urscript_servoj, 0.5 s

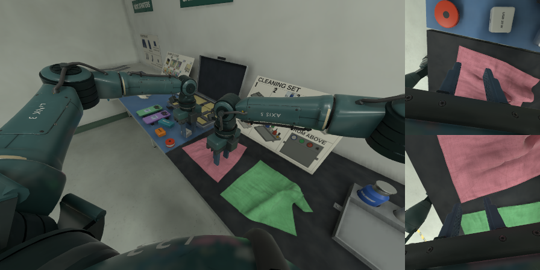R joints 101 -2 -105 79 -77 77 17, 441 81 93, 1 0 -100, 87 -49 1, 39. L joints 103 40 -112 81 102 -79 -84, 539 257 95, -1 1 -100, 86 -51 -1, 40. Torso joints 338. Base. Camera 110 32 475, 72 27 -64, 35 -94 0
servoj([1.7545, -0.0279, -1.8391, 1.3723, -1.3384, 1.3455, 0.2885]) # right
rq_move(165) # right
servoj([1.7974, 0.7041, -1.9593, 1.4076, 1.7777, -1.3810, -1.4575]) # left
rq_move(161) # left
set_torso([0.338])
set_base([0.000, 0.000, 0.0000])

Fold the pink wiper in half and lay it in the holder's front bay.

servoj([1.7549, -0.0265, -1.8386, 1.3736, -1.3390, 1.3442, 0.2888]) # right
servoj([1.7963, 0.7030, -1.9585, 1.4053, 1.7789, -1.3815, -1.4584]) # left
set_base([-0.002, -0.001, -0.0026])
